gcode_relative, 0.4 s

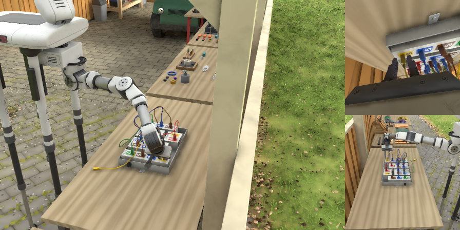R 810 -237 86, 1 61 -79, -100 1 0, 26. Base. Camera 1195 -1469 1026, -24 84 -48, 96 28 2

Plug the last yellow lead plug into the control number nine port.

G91 G1 X-4.2 Y-23.2 Z16.0 A-9.8 B0.2 C-8.8 S25.8
